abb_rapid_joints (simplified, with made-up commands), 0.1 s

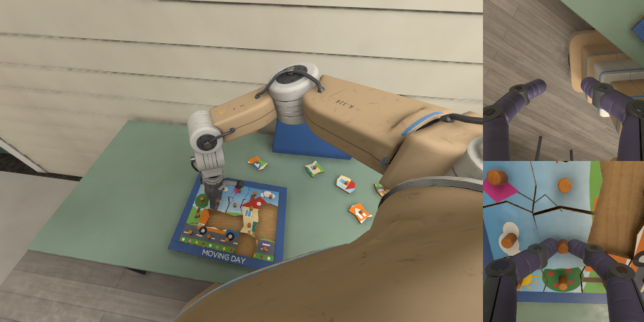R joints 81 10 -108 83 -69 -8 26, 377 -124 40, 0 1 -100, -73 68 0, 7, tips 0 -13 146, 0 11 147. L joints 143 41 -122 124 -73 34 -105, 319 289 326, 0 -1 -100, -4 -100 1, 35, tips 0 26 146, 0 -26 146. Torso joints 505. Base. Head -31 52. Camera 86 -38 627, 53 -32 -78, -52 -85 0
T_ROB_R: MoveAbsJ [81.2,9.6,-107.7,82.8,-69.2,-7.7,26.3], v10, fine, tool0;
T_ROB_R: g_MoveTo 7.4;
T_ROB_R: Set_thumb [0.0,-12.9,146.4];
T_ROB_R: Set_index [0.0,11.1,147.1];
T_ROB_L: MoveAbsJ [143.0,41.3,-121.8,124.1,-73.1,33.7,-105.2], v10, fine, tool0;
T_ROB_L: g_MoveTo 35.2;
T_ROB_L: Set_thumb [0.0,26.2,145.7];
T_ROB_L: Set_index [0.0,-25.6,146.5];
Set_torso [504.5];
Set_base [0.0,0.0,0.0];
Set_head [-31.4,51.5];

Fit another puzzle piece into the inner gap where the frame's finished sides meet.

T_ROB_R: MoveAbsJ [81.5,9.2,-107.8,82.4,-69.7,-7.0,25.9], v20, fine, tool0;
T_ROB_R: g_MoveTo 0.0;
T_ROB_R: Set_thumb [0.0,-7.0,144.3];
T_ROB_R: Set_index [0.0,2.0,144.1];
T_ROB_L: g_MoveTo 35.6;
T_ROB_L: Set_thumb [0.0,27.0,145.8];
T_ROB_L: Set_index [0.0,-25.7,146.4];
